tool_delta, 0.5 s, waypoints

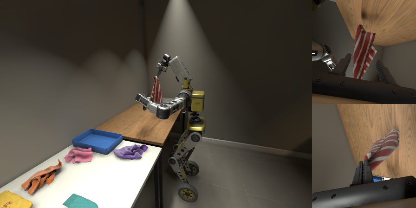R 15 120 1449, -47 86 17, 81 50 -30, 2. L -73 337 1200, 32 37 87, -94 0 35, 66. Base. Camera 1430, -1 29 96, 100 3 0

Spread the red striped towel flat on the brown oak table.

R500500500501501500500 L500500500 B500500500
